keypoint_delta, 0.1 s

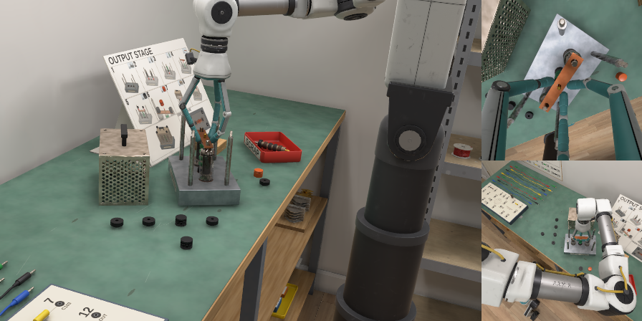R -38 431 1257, 0 100 0, 97 0 24, 21, tips 0 -21 199, 11 10 198, -10 10 198. Base. Camera 560, 3 36 93, 100 -9 0

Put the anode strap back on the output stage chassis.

R499494500496500498506500502t500496500i505502500m495502500 B500500500
